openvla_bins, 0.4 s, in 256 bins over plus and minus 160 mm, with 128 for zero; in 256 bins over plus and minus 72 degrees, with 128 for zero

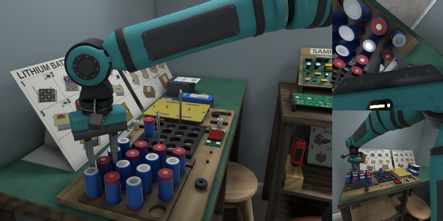R -142 112 592, 1 92 38, -90 18 -40, 39. Camera 1217, -1 -92 -38

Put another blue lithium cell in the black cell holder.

128 115 123 128 128 128 55
